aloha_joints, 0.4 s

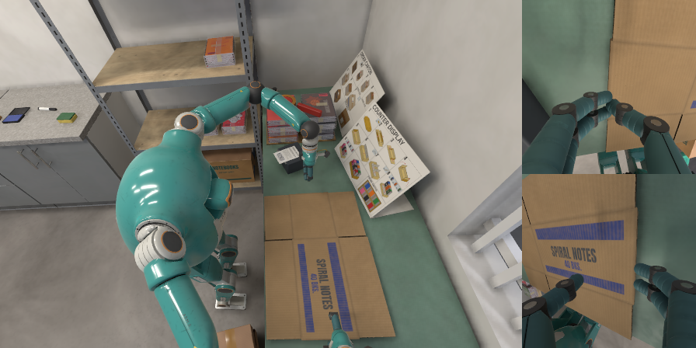R joints 49 69 -29 69 -76 91 -85, 493 -404 88, 0 50 -87, -1 -87 -50, 65, tips 0 -42 145, 12 40 147, -12 40 147. L joints 84 62 -73 96 -82 73 -40, 493 174 97, 0 -22 -97, 0 -97 22, 0, tips 0 5 144, 12 -4 146, -12 -3 146. Torso joints 475. Base. Camera 353 -531 1015, -6 63 -78, 100 -1 -9
[1.463, 1.083, -1.281, 1.680, -1.436, 1.269, -0.692, 0.00, 0.000, 0.005, 0.144, 0.012, -0.004, 0.146, -0.012, -0.003, 0.146, 0.849, 1.211, -0.500, 1.205, -1.323, 1.580, -1.483, 0.52, 0.000, -0.042, 0.145, 0.012, 0.040, 0.147, -0.012, 0.040, 0.147, 0.475, 0.000, 0.000, 0.000]

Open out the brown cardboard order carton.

[1.329, 1.106, -1.237, 1.654, -1.383, 1.128, -0.820, 0.00, 0.000, 0.004, 0.144, 0.012, -0.004, 0.146, -0.012, -0.003, 0.146, 0.827, 1.196, -0.506, 1.208, -1.333, 1.551, -1.492, 0.52, 0.000, -0.042, 0.145, 0.012, 0.041, 0.147, -0.012, 0.041, 0.147, 0.475, 0.000, 0.000, 0.000]
